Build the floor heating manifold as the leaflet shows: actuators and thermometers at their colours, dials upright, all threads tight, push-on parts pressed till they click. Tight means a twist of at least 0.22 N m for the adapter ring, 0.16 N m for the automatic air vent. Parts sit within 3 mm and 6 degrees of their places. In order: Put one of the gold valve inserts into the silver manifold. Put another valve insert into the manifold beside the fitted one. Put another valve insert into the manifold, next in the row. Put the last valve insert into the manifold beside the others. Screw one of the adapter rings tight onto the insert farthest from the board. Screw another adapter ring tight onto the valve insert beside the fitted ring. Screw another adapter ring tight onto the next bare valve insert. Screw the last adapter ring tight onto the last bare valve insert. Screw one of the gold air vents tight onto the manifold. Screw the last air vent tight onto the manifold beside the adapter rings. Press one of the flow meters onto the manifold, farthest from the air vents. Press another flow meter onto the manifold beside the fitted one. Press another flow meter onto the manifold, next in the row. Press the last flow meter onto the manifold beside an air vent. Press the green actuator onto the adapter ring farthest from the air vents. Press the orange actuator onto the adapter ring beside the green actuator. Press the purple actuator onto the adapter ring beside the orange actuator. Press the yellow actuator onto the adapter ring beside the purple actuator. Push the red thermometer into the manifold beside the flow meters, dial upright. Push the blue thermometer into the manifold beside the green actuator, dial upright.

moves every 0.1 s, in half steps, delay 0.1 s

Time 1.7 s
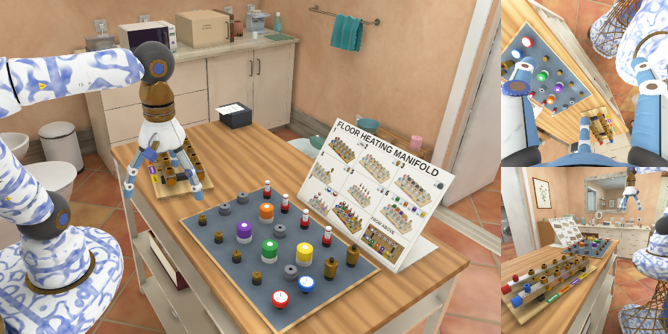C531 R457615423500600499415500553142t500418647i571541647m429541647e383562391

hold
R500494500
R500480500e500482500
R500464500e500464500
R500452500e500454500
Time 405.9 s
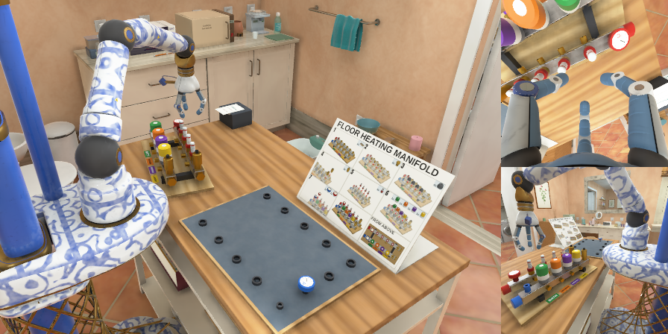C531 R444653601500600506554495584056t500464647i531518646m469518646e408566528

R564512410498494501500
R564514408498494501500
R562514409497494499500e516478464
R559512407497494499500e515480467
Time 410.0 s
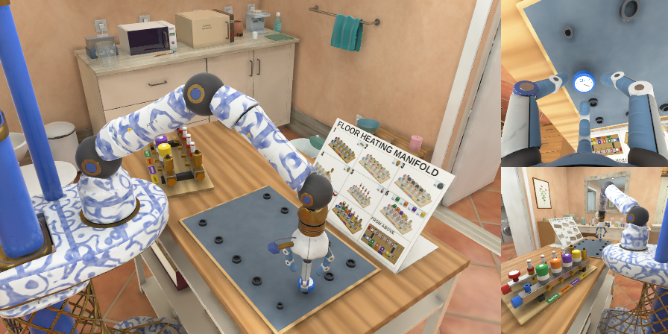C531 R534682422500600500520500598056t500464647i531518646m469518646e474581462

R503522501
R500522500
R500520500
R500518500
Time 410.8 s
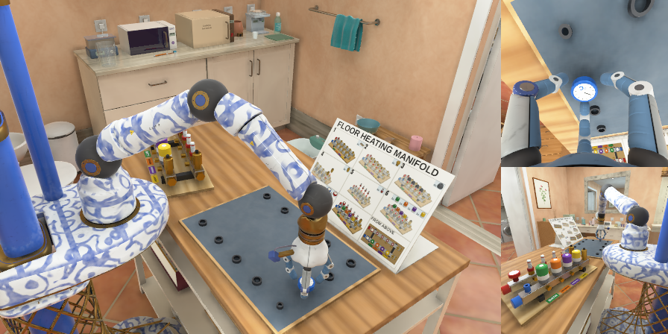C531 R535689422500600500520500598056t500464647i531518646m469518646e476585461

hold
Rt500505500i496498500
Rt500505500i496498500m504498500
Rt500505500i496498500m504498500
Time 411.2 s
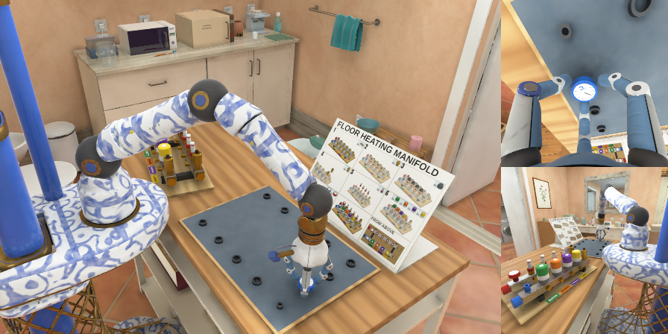C531 R535689422500600500520500598046t500469646i527516646m473516646e476585461

Rt500505500i496498500m504498500
Rt500505500i496498500m504498500
Rt500499500i496497500m499500500
Rt500502499i498498499m503498499
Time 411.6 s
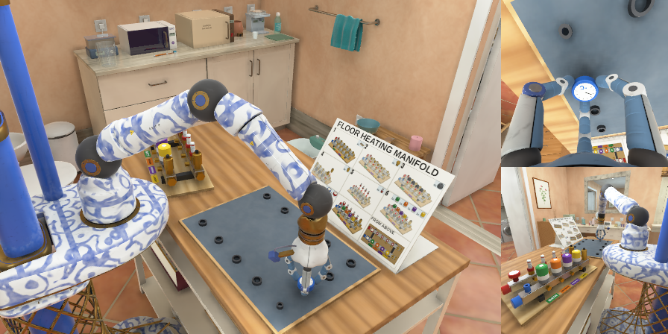C531 R535689422500600500520500598039t500474647i524514647m476515647e476585461

Rt500508497i492495496m510494496
Rt500511496i490494495m513492495
hold
hold
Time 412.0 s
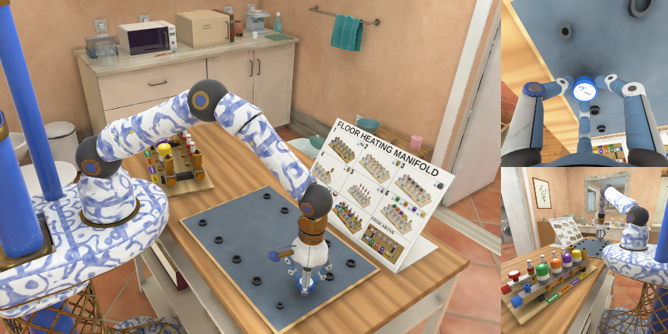C531 R535689422500600500520500598037t500474646i522513646m476514646e476585461

hold
R500482500
R499464503
R495450508
R487444518500502500500
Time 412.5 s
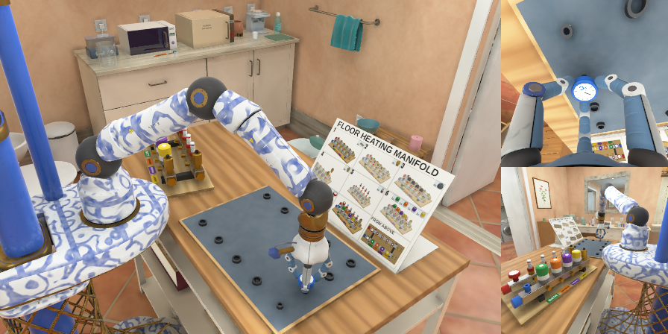C531 R535685423500600500520500598037t500474646i522513646m477514646e475583462

R475442535
R460446553501502502500i489494496m512492495
R450456572501504502500t500511496i488493495m514491494
R443464581t500513495i486492494m515490493e446444554
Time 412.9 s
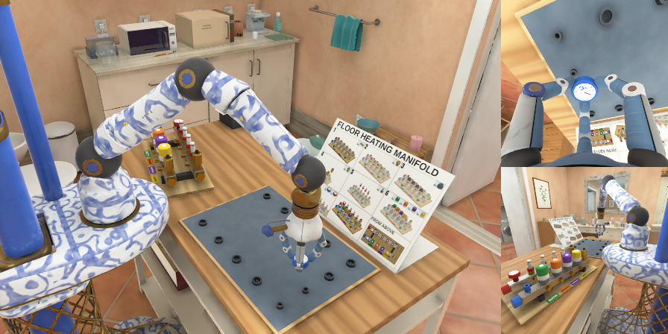C531 R530674430501600500522500598036t500474646i522513646m477514646e468572467

R439470587501504502500m516489493
R436476590
R436482590499504503500i486492494
R436484590
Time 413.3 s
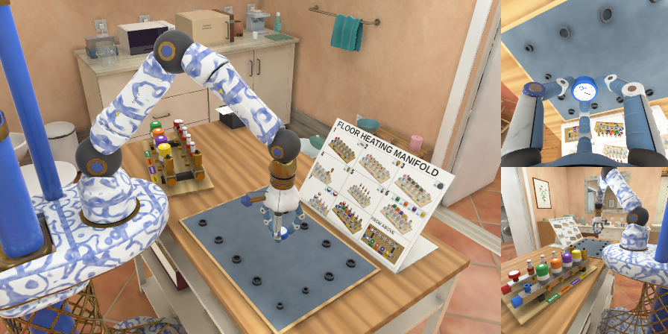C531 R518667448501600500524500597036t500475646i522513646m477514646e455560477

R434486593501504502500
R434486591
R436484590501502504500
R436484590501504504500
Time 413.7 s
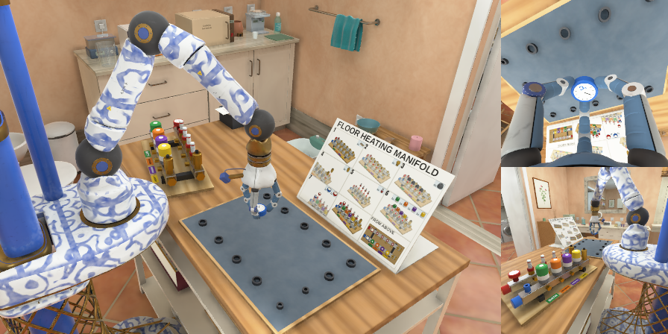C531 R504664467501600500527500596036t500475646i522513646m477514646e440552483

R436486590
R436484590501504502500
R436484590
R436484590501504502500
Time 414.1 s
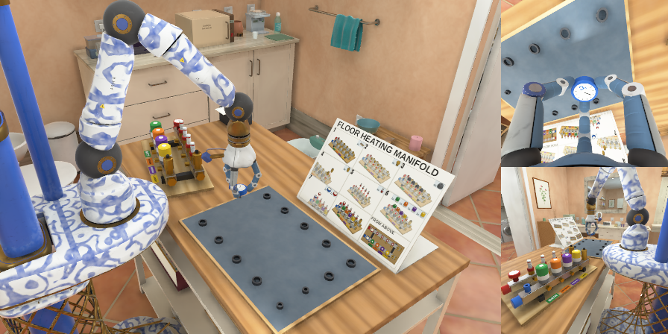C531 R491661487500600500529500596036t500475646i522513646m477514646e427547484

R436484590
R435484588501504502500
R435484588
R436486590501504502500
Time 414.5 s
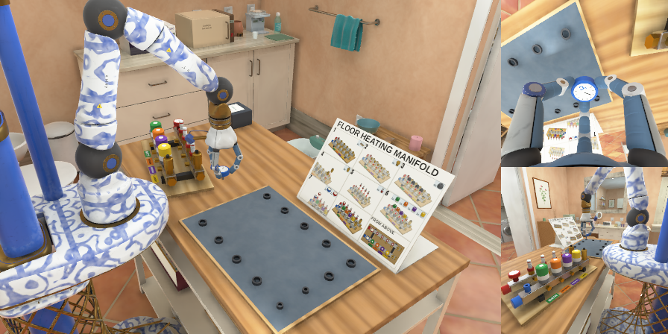C531 R478657506500600500532500595036t500475646i522513646m477514646e418545482

R437486590
R436484590501502502500
R436484590501504502500
R437484590
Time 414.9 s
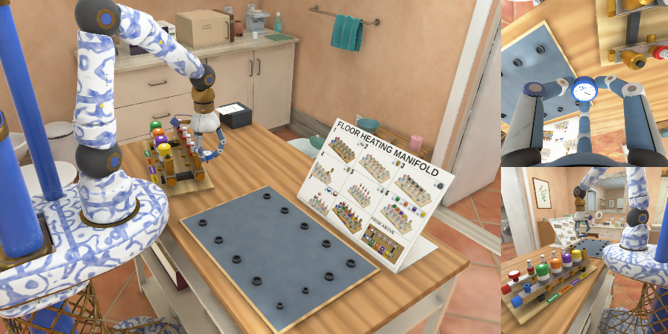C531 R465654526500600499534501594036t500475646i522513646m477514646e414544483

R437486590501504502500e486504531
R436486590
R434484591503502501500
R436484590503504501500
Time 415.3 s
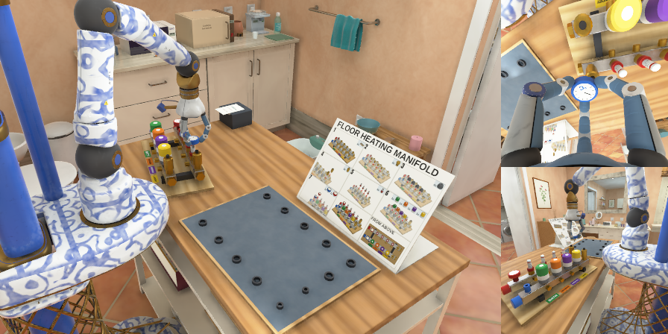C531 R451651545500600499537501593036t500475646i522513646m477514646e411545489

R437486590
R437486590501504502500
R437486588
R437486588503504501500
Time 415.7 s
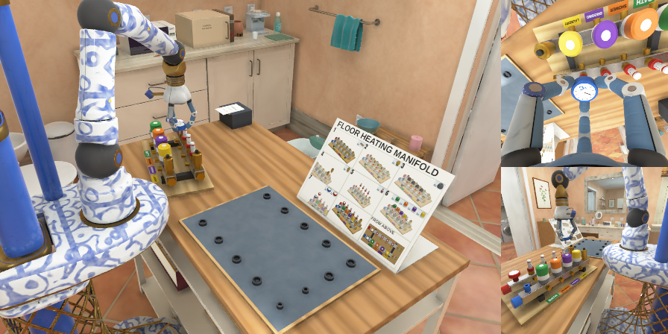C531 R438648565500600499539501592036t500475646i522513646m477514646e409548499

R436486590
R436486590501504502500
R437490590
R439496587502504499500e474540563
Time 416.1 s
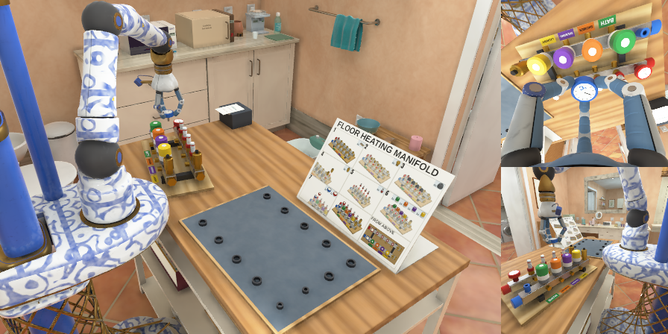C531 R425645584500600499542501591036t500475646i522513646m477514646e406553511

R439504587502504499500e471546566
R440516584m515488492
R448532577503502501500
R454546566503504501500
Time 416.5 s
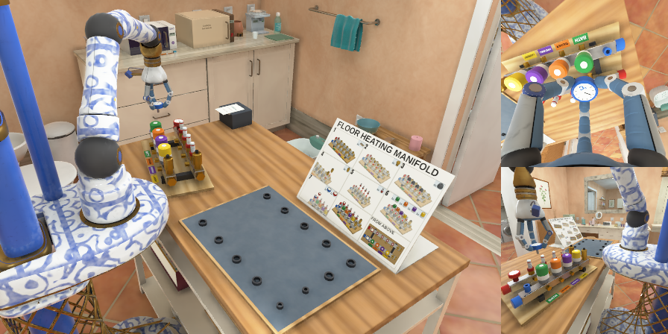C531 R412646603500600499544501590036t500474646i522513646m477513646e401563525

R467558549
R478566534
R488562519
R495552508
